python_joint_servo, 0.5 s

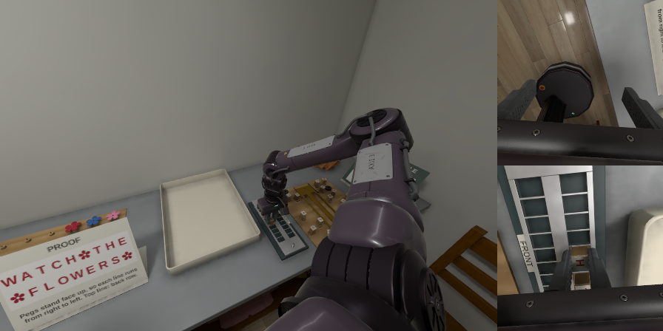R joints -37 106 2 98 -52 9 131, 374 -504 41, 0 0 -100, 42 91 0, 19. L joints 154 41 -147 113 -67 37 -172, 444 267 292, 0 0 -100, 67 -75 0, 110. Torso joints 738. Base. Camera 113 -67 666, 54 -61 -58, -75 -66 0
right.servo_j([-0.648, 1.858, 0.032, 1.704, -0.910, 0.149, 2.287])
right.gripper.move(0.019)
left.servo_j([2.680, 0.723, -2.565, 1.974, -1.174, 0.640, -3.006])
left.gripper.move(0.110)
torso.move(0.738)
base.move(0.000, 0.000, 0.000)

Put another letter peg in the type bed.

right.servo_j([-0.622, 1.853, 0.019, 1.710, -0.922, 0.147, 2.284])
right.gripper.move(0.030)
